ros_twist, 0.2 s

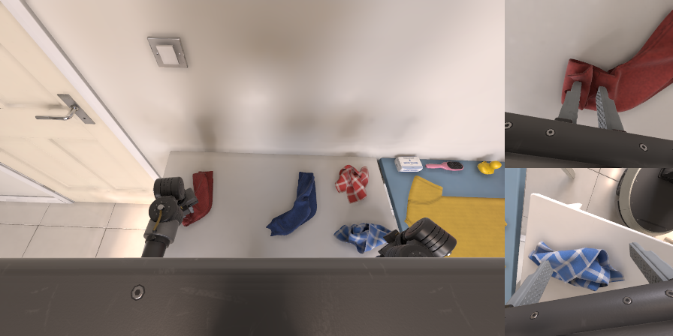R 235 -421 862, 0 0 -100, -51 86 0, 110. L 395 250 791, 0 0 -100, 53 -85 0, 23. Base. Head 0 60. Camera 117 0 1608, 50 0 -87, 0 -100 0

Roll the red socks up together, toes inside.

right_twist: {linear: {x: 0.000, y: 0.000, z: 0.000}, angular: {x: 0.00, y: 0.00, z: 0.00}}
right_gripper: {position: 0.110}
left_twist: {linear: {x: -0.002, y: -0.005, z: 0.042}, angular: {x: 0.00, y: 0.00, z: 0.00}}
left_gripper: {position: 0.029}
cmd_vel: {linear: {x: 0.000, y: 0.000}, angular: {z: 0.00}}
head: {pan: 0.00, tilt: 0.00}
